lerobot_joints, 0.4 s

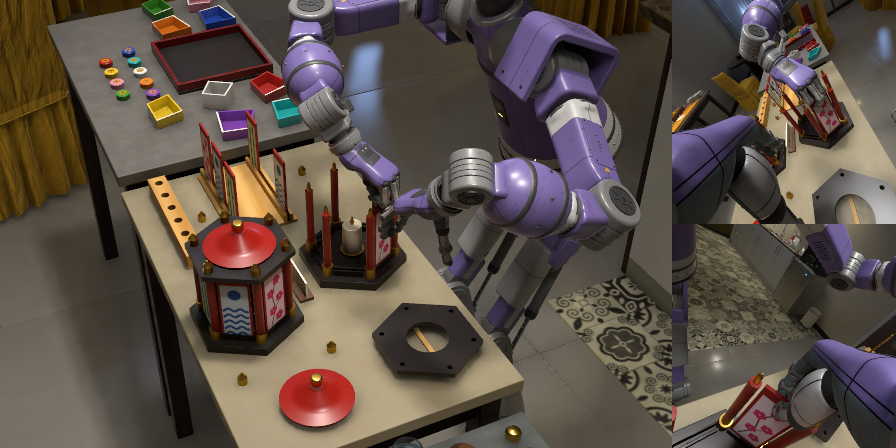R joints 112 11 -97 89 123 -60 -60, 376 126 130, -5 2 -100, -60 80 5, 0, tips 17 43 124, 22 59 125, 4 57 123, -10 40 66. L joints 50 67 2 99 103 -99 -49, 415 364 223, 0 0 -100, -36 93 0, 96, tips 15 12 123, 21 -106 124, 4 -106 125, -13 -107 122. Torso joints 447. Base. Camera 1036 1502 1270, -30 -73 -61, -92 39 -2
{"right_j1.pos": 112.3, "right_j2.pos": 11.2, "right_j3.pos": -97.0, "right_j4.pos": 88.7, "right_j5.pos": 123.2, "right_j6.pos": -60.3, "right_j7.pos": -60.0, "right_grip.pos": 0, "right_thumb_x.pos": 16.6, "right_thumb_y.pos": 43.0, "right_thumb_z.pos": 123.5, "right_index_x.pos": 21.7, "right_index_y.pos": 58.5, "right_index_z.pos": 125.3, "right_middle_x.pos": 4.1, "right_middle_y.pos": 56.9, "right_middle_z.pos": 122.9, "right_ring_x.pos": -9.9, "right_ring_y.pos": 40.3, "right_ring_z.pos": 66.1, "left_j1.pos": 50.3, "left_j2.pos": 66.8, "left_j3.pos": 2.2, "left_j4.pos": 99.4, "left_j5.pos": 103.2, "left_j6.pos": -99.1, "left_j7.pos": -48.5, "left_grip.pos": 100, "left_thumb_x.pos": 15.0, "left_thumb_y.pos": 12.0, "left_thumb_z.pos": 123.1, "left_index_x.pos": 21.1, "left_index_y.pos": -105.7, "left_index_z.pos": 124.2, "left_middle_x.pos": 4.0, "left_middle_y.pos": -106.2, "left_middle_z.pos": 125.3, "left_ring_x.pos": -12.5, "left_ring_y.pos": -106.9, "left_ring_z.pos": 121.5, "t1.pos": 446.8, "forward.pos": 0.0, "left.pos": 0.0, "turn_left.pos": 0.0}

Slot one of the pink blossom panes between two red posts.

{"right_j1.pos": 111.0, "right_j2.pos": 11.0, "right_j3.pos": -97.4, "right_j4.pos": 88.1, "right_j5.pos": 122.3, "right_j6.pos": -59.9, "right_j7.pos": -60.6, "right_grip.pos": 0, "right_thumb_x.pos": 17.1, "right_thumb_y.pos": 58.9, "right_thumb_z.pos": 116.9, "right_index_x.pos": 20.5, "right_index_y.pos": 51.4, "right_index_z.pos": 123.0, "right_middle_x.pos": 4.5, "right_middle_y.pos": 49.7, "right_middle_z.pos": 119.3, "right_ring_x.pos": -9.9, "right_ring_y.pos": 40.4, "right_ring_z.pos": 65.6, "left_j1.pos": 50.3, "left_j2.pos": 66.8, "left_j3.pos": 2.2, "left_j4.pos": 99.4, "left_j5.pos": 103.2, "left_j6.pos": -99.1, "left_j7.pos": -48.5, "left_grip.pos": 100, "left_thumb_x.pos": 15.0, "left_thumb_y.pos": 12.0, "left_thumb_z.pos": 123.1, "left_index_x.pos": 21.1, "left_index_y.pos": -105.7, "left_index_z.pos": 124.2, "left_middle_x.pos": 4.0, "left_middle_y.pos": -106.2, "left_middle_z.pos": 125.3, "left_ring_x.pos": -12.5, "left_ring_y.pos": -106.9, "left_ring_z.pos": 121.5, "t1.pos": 446.8, "forward.pos": -0.1, "left.pos": 0.1, "turn_left.pos": 0.0}
